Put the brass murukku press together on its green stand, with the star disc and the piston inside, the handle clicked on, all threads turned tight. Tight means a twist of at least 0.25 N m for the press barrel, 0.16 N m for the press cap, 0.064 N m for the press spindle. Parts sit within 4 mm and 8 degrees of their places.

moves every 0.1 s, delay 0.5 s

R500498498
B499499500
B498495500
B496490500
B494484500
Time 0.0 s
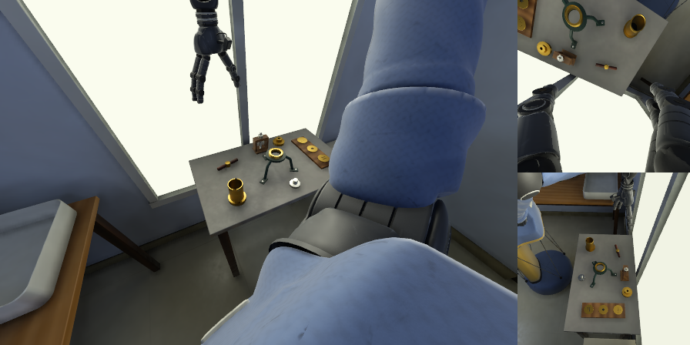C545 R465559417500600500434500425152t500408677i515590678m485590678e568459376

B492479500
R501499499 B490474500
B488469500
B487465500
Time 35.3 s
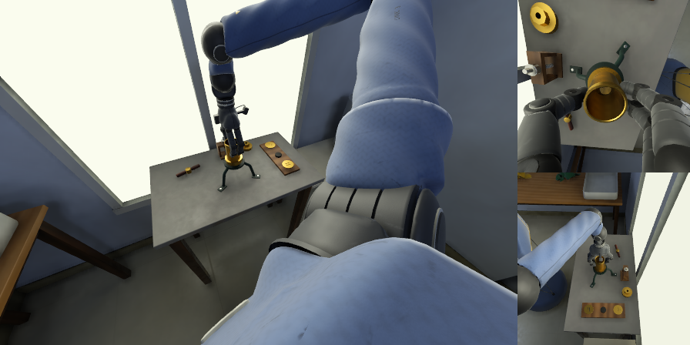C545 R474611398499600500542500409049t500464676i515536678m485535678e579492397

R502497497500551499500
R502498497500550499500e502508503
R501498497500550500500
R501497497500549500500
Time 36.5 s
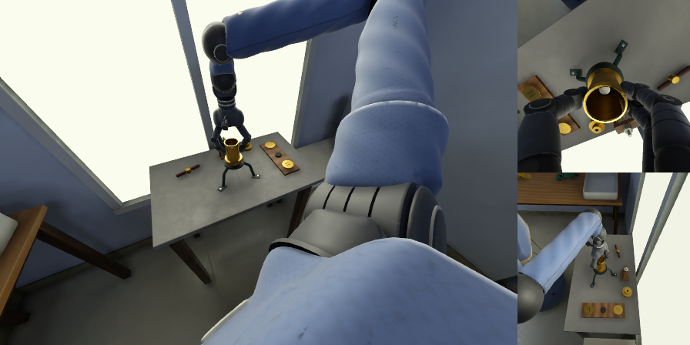C545 R475611397500600500401500517049t500464676i515536678m485535678e580498399

hold
hold
R500497498500500500500t500527491i500478495m500478494
R499498498t500513497i500489498m500489498
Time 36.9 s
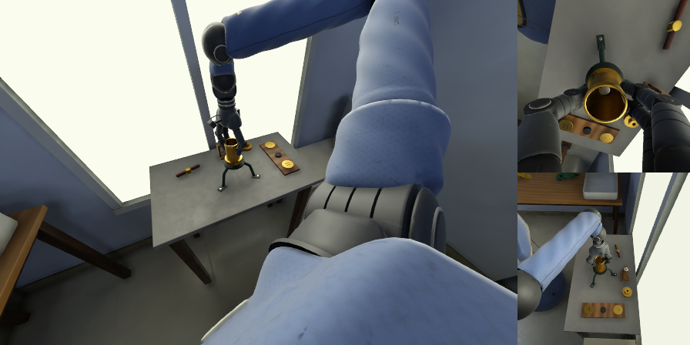C545 R475611397500600500432500573049t500464676i515536678m485535678e579494398

Rt500499500i500499500m500500501
Rt500498500i500501500m500501500
R500498498500497500500t500498500i500503500m500503500
R500498498500486500500t500497500i500504500m500503500
R500498498499475500500t500494500i500507500m500507500e499494497
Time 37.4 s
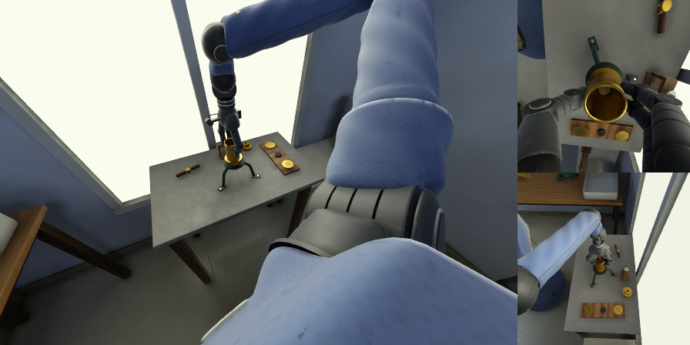C545 R475611397500600501446499584049t500464676i515536678m485535678e579491397

R500499499499464500500i500505500m500507499e495481491
R501498500500456500500i500502500m500504499
R501498499501452500500
R501498500500450500500t500499500
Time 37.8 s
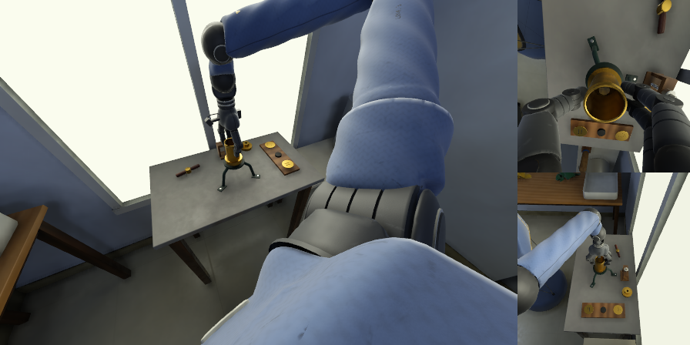C545 R475611397500600501445499584054t500461676i515538678m485537679e579491397

R500499500500450500500
R500499500500450500500
R499498499500450500500
R500498499500450500500
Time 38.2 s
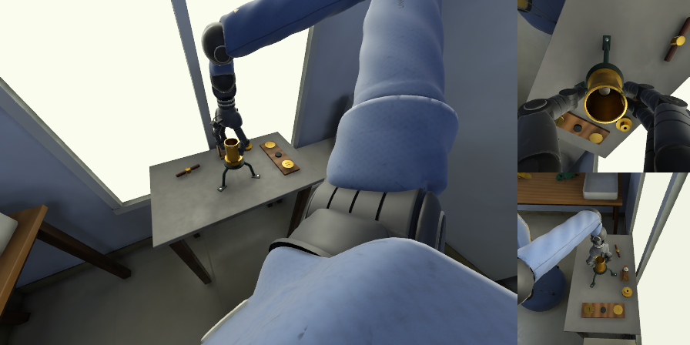C545 R475611397500600500412500548066t500456676i515544678m485544678e577485394

R500498499500451500500e500498499
R499498499500452501500e502503501
R499499500500453500500e502507504
R499499500500453500500
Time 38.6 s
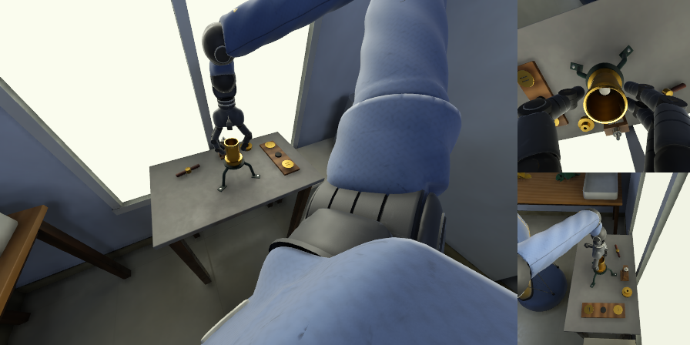C545 R475611398500600500402500478066t500455676i515544678m485544678e575481392

R499499499500452500500
R499498498500451500500
R499498498500451500500
R499498498500450500500e498497499
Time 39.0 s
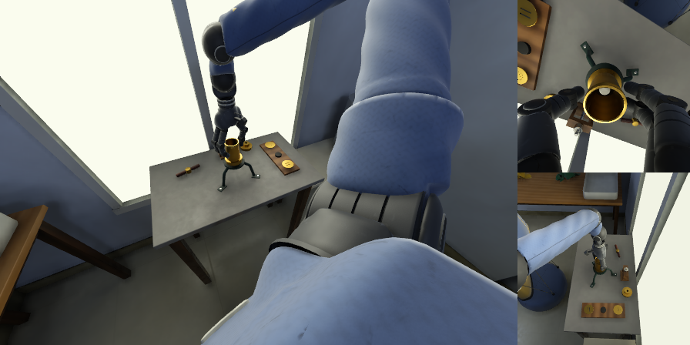C545 R475611398500600500441500419066t500455676i515544678m485544678e575479391

R499498498500450500500
R500499498500450500500
R500499498500451501500
R500498498500456501500
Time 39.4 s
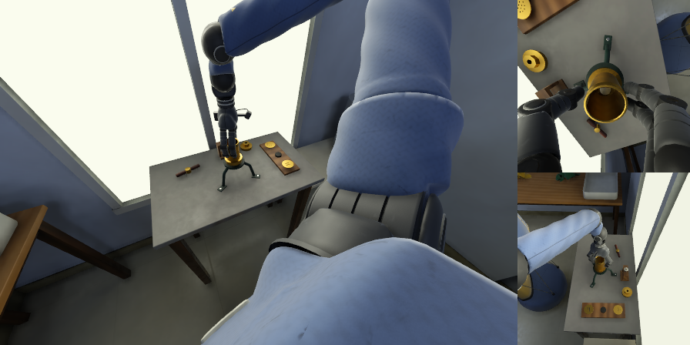C545 R475611398500600500506500400066t500455676i515544678m485544678e574478390

R500498498500463500500
R499498498500477500500
R499499498500491500500
hold
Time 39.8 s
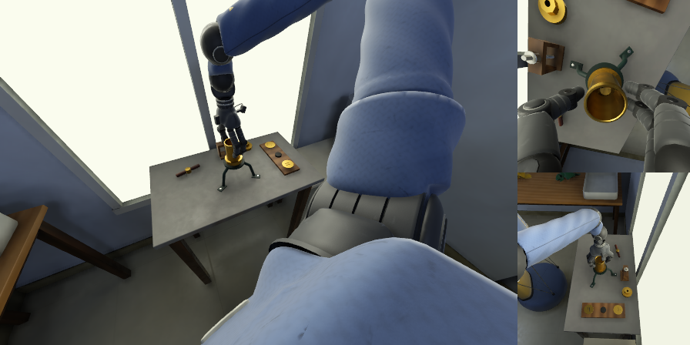C545 R474611398501600500571500430066t500455676i515544678m485544678e572475389

hold
hold
R500498499
hold
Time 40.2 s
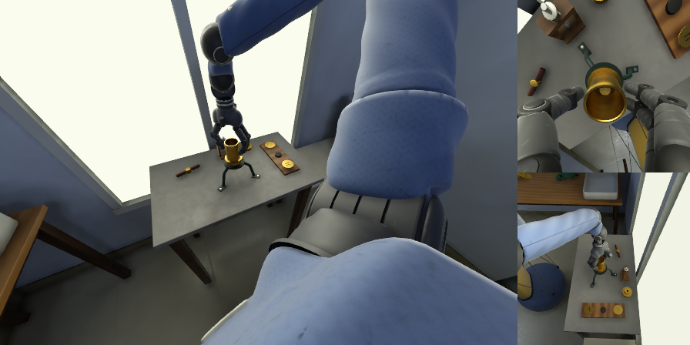C545 R474611398500600500597500475066t500455676i515544678m485544678e570472387

R501498499
R501498499
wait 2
Rt500507500i500492500m500493500
R500499499t500511500i500488500m500488500
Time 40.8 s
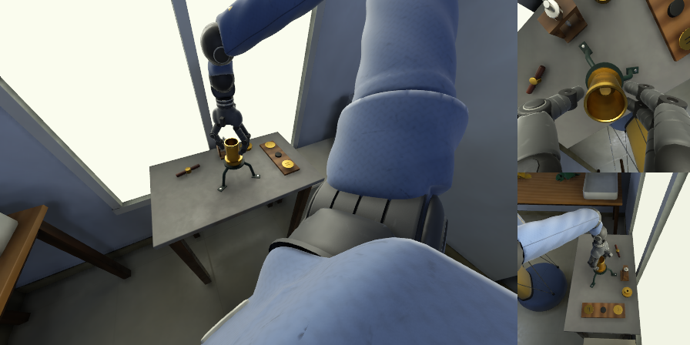C545 R474611398500600500597500476066t500455676i515544678m485544678e571472387

Rt500501500i500499500m500499500
R500499499500502500500t500507499i500495499m500495500
R500499499500509500500t500518495i500487496m500487497
R500499499500517500500t500528491i500478494m500478494
R500499499501529500500t500527491i500479494m500479494
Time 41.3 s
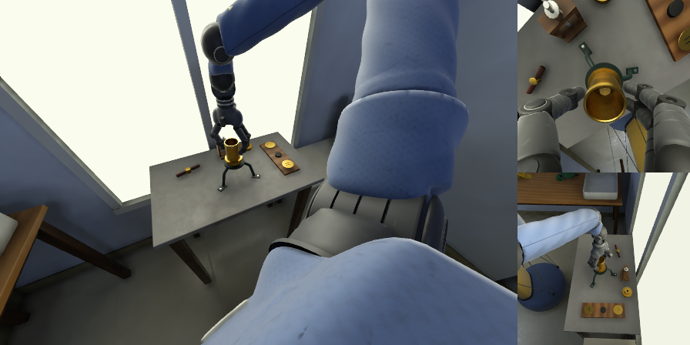C545 R474610398500600500597500476059t500459677i515540678m485541678e571472387

R500498499501538500500t500528491i500478494m500478494
R501498499500545500500e507512507
R501498499500548500500t500527491
R501498499500550500500e509518510
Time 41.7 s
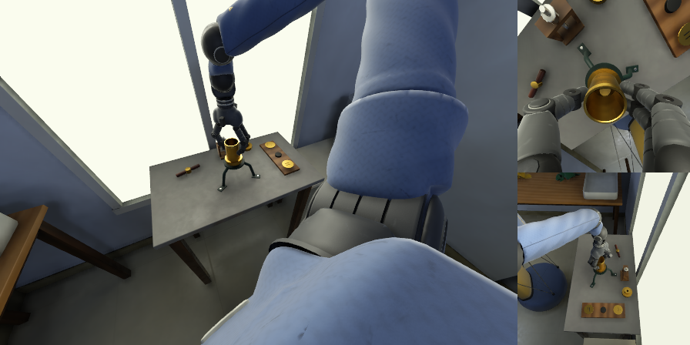C545 R474611398500600500595500468050t500464676i515536677m485536678e571473387

R501498499501550500500e509520510
R501498499500550500500
R501498499500550500500
R501498499500550499500
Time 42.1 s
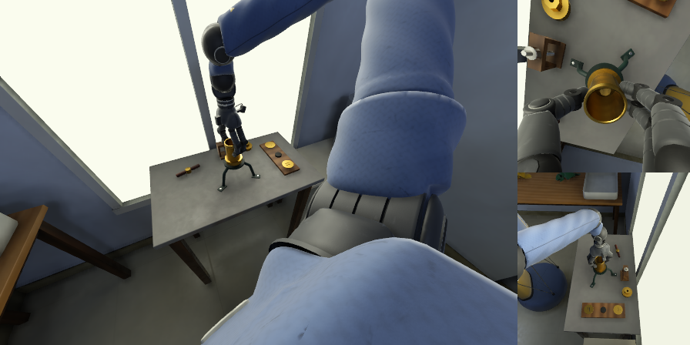C545 R475611398500600500562500422048t500465676i515535677m485536677e572475389

R500498499501550499500e503510506
R500498499501550500500
R501498499500550500500
R501498499500550500500
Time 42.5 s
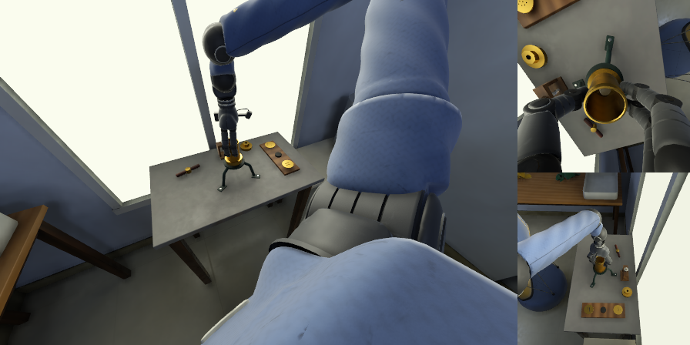C545 R475611398500600500495500400048t500465676i515535677m485536677e576481392

R500498499500550499500
R500498499501550499500
R500498499501550499500e502509505
R500498499501550500500
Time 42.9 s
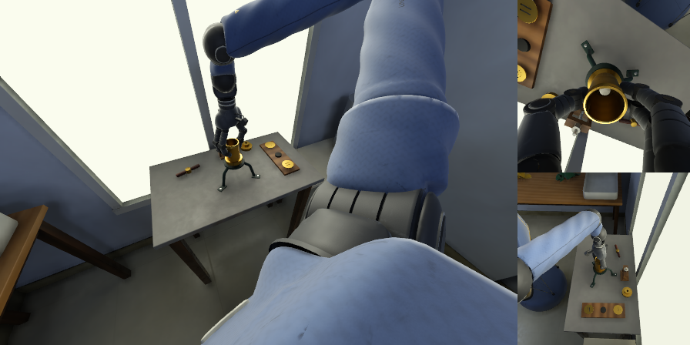C545 R475611398499600500430500429048t500465676i515535677m485536677e577485394

R500498499500550500500
R500498499500549500500
R500498499500546499500
R500498499500538499500
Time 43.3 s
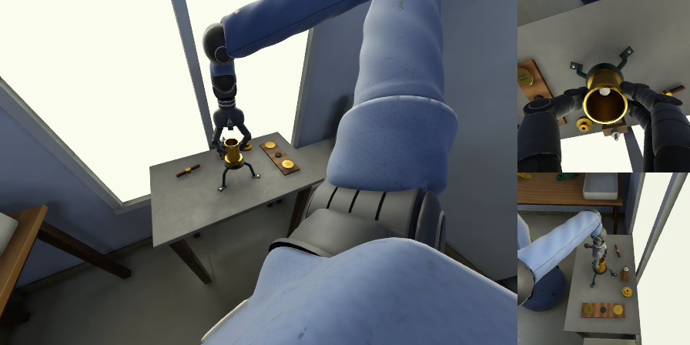C545 R475611398500600500400500494048t500465676i515535677m485536677e577486395

R500498499500528499500
R501498499500516500500e503507503
hold
hold
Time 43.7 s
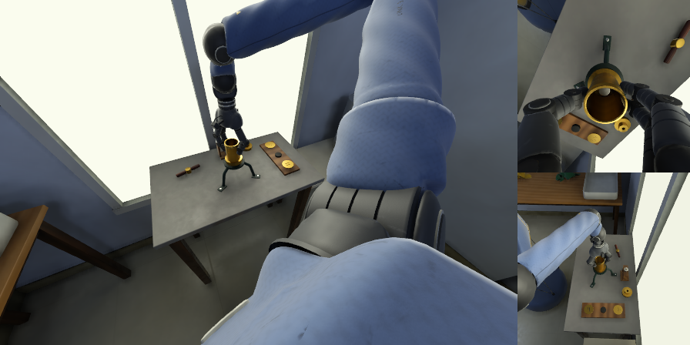C545 R475611397499600500420499560048t500465676i515535677m485536677e579489396

hold
Rt500515497i500488498m500488498
R501497499t500501500i500499500m500499500
Rt500499500i500501500m500501500
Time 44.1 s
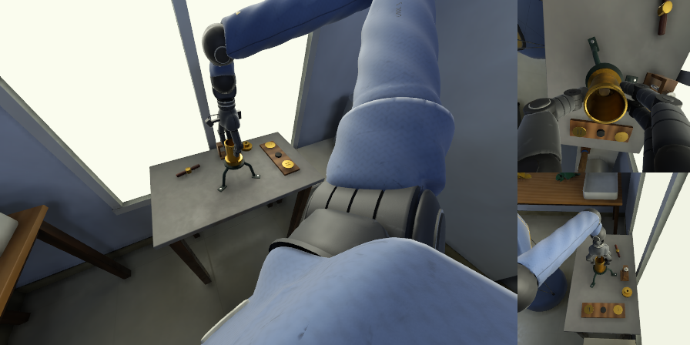C545 R475611397499600500446499584048t500465676i515535677m485536677e579490396

R501498499500497499500t500498500i500502500m500502500
R501498499500486500500t500497500i500503500m500503500
R500498499500475500500t500494500i500505500m500506500
R500498499500463500500t500493500i500506500
R500498499500454500500t500496500i500504500m500503500
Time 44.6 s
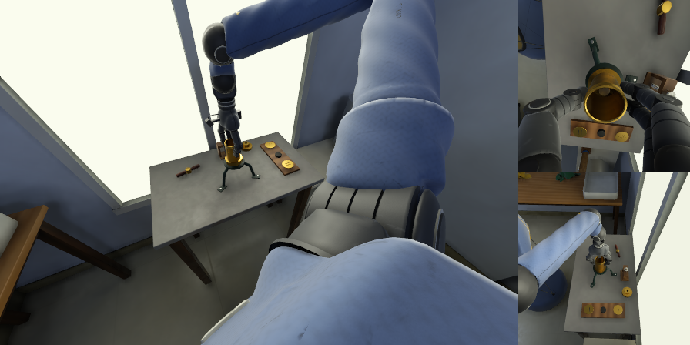C545 R475611397499600500446500584051t500463676i515537678m485537678e579491396

R500499499500451500500t500498500e498491495
R501499500500451500500
R500498500500451500500
R500498500500451500500
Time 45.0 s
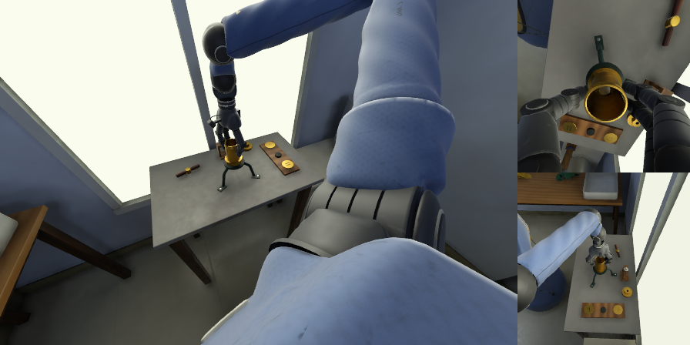C545 R475611397500600500427500568061t500458676i515541678m485542678e578490396

R500499500500451500500
R500499499500451500500
R499498499500450501500e500498499
R499498499500451501500
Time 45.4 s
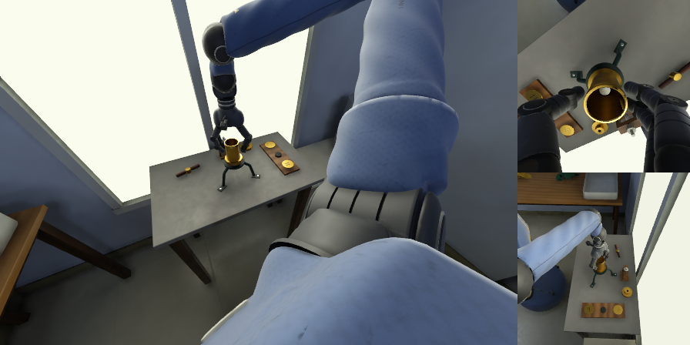C545 R475611398500600500400500504066t500455676i515544678m485543678e577485394

R500498499500451500500
R499498499501451500500e497496498
R498498499500451500500
R499499499500451500500
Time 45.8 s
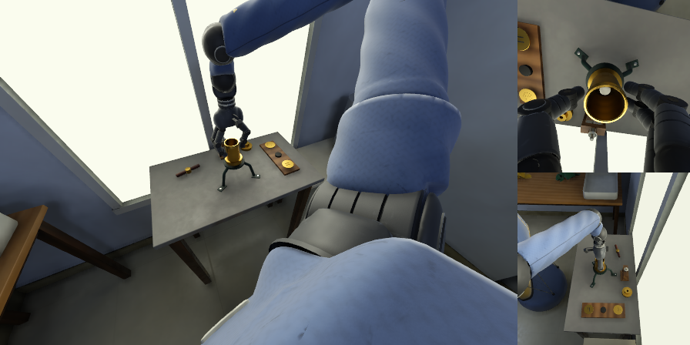C545 R475611398500600500422500438066t500455676i515544678m485543678e575482392

R499498499500451500500
R499498498500451501500
R500498497500451501500
R500499497500451500500e498497499
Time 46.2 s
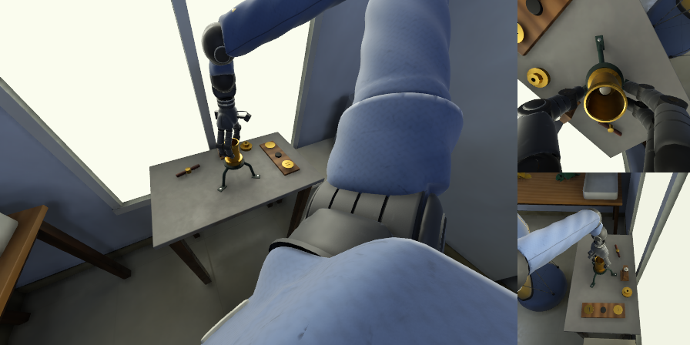C545 R475611398500600500482500402066t500455676i515544678m485543678e574479391

R499499498500453500500
R499499499500458500500
R500498498500466500500
R500498498500481501500
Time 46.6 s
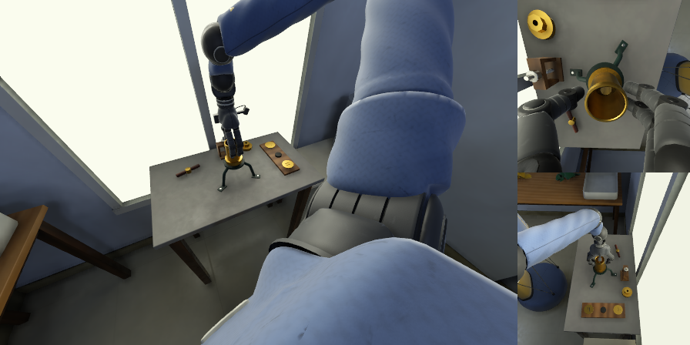C545 R474611398500600500551500414066t500455676i515544678m485543678e572476389

hold
hold
hold
Rt500506500i500494500m500494500
